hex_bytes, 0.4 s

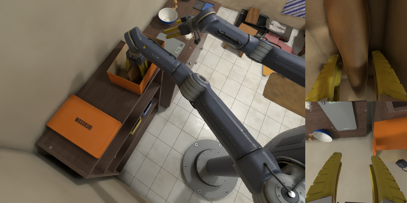R 111 708 718, -53 69 49, -69 -3 -72, 78. L -86 838 531, -5 99 -9, 88 0 -47, 84. Camera 1812, 1 93 38, 100 -1 0

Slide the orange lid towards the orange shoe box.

8008008008008008004CF7A580345A8008008004CA
